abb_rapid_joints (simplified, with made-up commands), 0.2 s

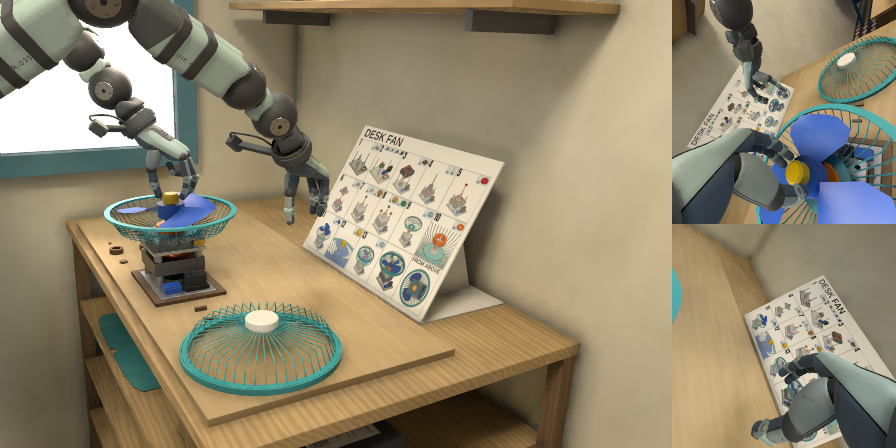R joints 134 23 11 87 1 -17 -40, 618 -241 163, 0 0 -100, 91 41 0, 59, tips 12 3 104, 20 75 105, 5 75 105, -8 34 55. L joints 148 -9 46 114 23 3 1, 440 -76 179, 2 1 -100, -86 50 -1, 30, tips 12 -18 105, 20 -60 106, 5 -61 105, -8 -34 55. Torso joints 702. Base. Camera 119 -1154 469, 50 81 -30, 86 -52 4
T_ROB_R: MoveAbsJ [133.9,22.6,10.8,86.6,1.1,-17.4,-40.3], v10, fine, tool0;
T_ROB_R: g_MoveTo 59.1;
T_ROB_R: Set_thumb [12.4,3.3,104.4];
T_ROB_R: Set_index [20.2,75.0,105.4];
T_ROB_R: Set_middle [5.5,75.0,105.5];
T_ROB_R: Set_ring [-8.4,34.0,55.1];
T_ROB_L: MoveAbsJ [147.6,-8.8,46.5,114.0,23.2,2.7,0.6], v10, fine, tool0;
T_ROB_L: g_MoveTo 30.3;
T_ROB_L: Set_thumb [12.2,-17.7,104.8];
T_ROB_L: Set_index [20.1,-60.3,105.7];
T_ROB_L: Set_middle [4.7,-61.0,105.5];
T_ROB_L: Set_ring [-8.2,-33.8,55.3];
Set_torso [702.5];
Set_base [0.0,0.0,0.0];

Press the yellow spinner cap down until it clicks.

T_ROB_R: Set_thumb [12.3,3.6,104.4];
T_ROB_R: Set_index [20.2,74.8,105.4];
T_ROB_R: Set_middle [5.3,75.1,105.4];
T_ROB_R: Set_ring [-8.3,34.0,55.2];
T_ROB_L: MoveAbsJ [148.7,-7.5,47.0,113.8,23.0,0.6,0.4], v60, fine, tool0;
T_ROB_L: g_MoveTo 30.8;
T_ROB_L: Set_thumb [12.1,-17.5,104.8];
T_ROB_L: Set_index [20.1,-60.2,105.8];
T_ROB_L: Set_middle [4.7,-61.1,105.4];
T_ROB_L: Set_ring [-8.2,-33.9,55.1];
Set_base [0.0,-0.1,0.0];
